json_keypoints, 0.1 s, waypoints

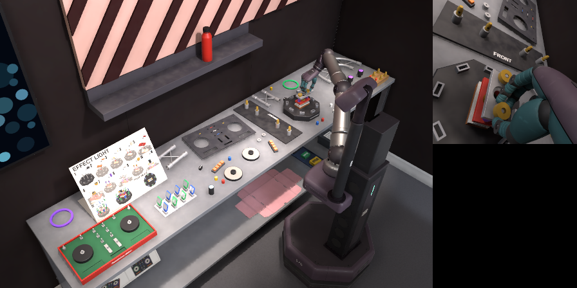R 543 -319 142, 0 0 -100, 28 96 0, 19, tips 15 30 124, 23 64 125, 6 64 124, -10 41 64, -21 39 58. Base. Camera -707 1461 1588, 57 -48 -67, -65 -76 -1
{"arm": {"points": [543.4, -319.7, 261.7, 537.9, -338.2, 141.6, 548.9, -300.7, 141.7], "thumb": [15.4, 29.8, 123.7], "index": [23.5, 64.0, 124.7], "middle": [6.2, 63.7, 124.3], "ring": [-9.7, 40.6, 64.3], "little": [-21.2, 39.0, 58.1]}, "base": [0.0, 0.0, 0.000]}

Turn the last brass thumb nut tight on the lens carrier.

{"arm": {"points": [544.7, -317.6, 261.7, 534.3, -324.1, 141.7, 555.1, -311.8, 141.7], "thumb": [17.4, 48.8, 117.7], "index": [22.5, 55.0, 122.7], "middle": [6.2, 54.7, 121.3], "ring": [-9.7, 40.6, 61.3], "little": [-20.1, 39.9, 54.5]}, "base": [-0.2, 0.3, 0.000]}
